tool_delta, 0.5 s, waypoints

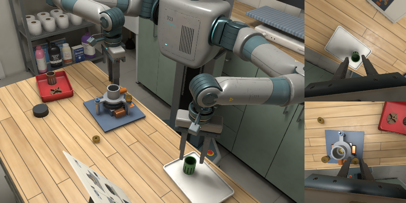R -118 675 985, 0 100 0, -46 0 89, 35. L 163 701 623, 0 100 1, -98 0 20, 52. Camera 777, 3 62 79, 100 -5 0

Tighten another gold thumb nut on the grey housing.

R500500501500500410465 L500500500500500500500
